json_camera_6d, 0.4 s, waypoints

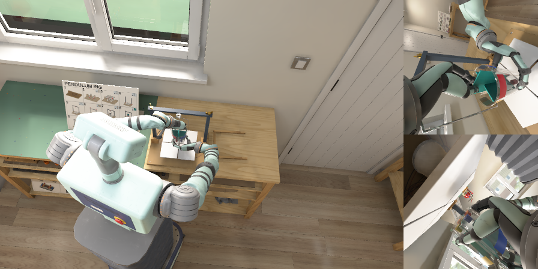R -125 23 1596, -53 -65 54, -85 42 -32, 63, tips 9 0 105, 18 74 106, 4 76 106. L -118 -40 1524, -7 6 100, -100 -3 -7, 0, tips 14 -34 104, 21 -43 105, 5 -44 105. Base. Camera 1486, 7 -53 -84
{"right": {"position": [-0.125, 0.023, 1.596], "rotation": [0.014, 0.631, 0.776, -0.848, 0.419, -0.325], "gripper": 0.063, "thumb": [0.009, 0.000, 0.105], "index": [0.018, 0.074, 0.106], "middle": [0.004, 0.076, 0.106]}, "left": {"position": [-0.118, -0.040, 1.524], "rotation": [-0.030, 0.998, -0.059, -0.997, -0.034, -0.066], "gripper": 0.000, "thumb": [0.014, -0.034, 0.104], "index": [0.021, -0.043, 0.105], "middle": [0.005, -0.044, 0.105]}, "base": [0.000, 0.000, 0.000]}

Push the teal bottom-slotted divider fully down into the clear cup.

{"right": {"position": [-0.124, 0.025, 1.596], "rotation": [0.017, 0.634, 0.773, -0.850, 0.417, -0.323], "gripper": 0.048, "thumb": [0.019, 0.029, 0.104], "index": [0.018, 0.060, 0.106], "middle": [0.005, 0.061, 0.103]}, "left": {"position": [-0.118, -0.041, 1.520], "rotation": [-0.052, 0.997, -0.061, -0.997, -0.056, -0.053], "gripper": 0.000, "thumb": [0.015, -0.063, 0.088], "index": [0.016, -0.030, 0.099], "middle": [0.003, -0.029, 0.095]}, "base": [0.000, 0.000, 0.000]}
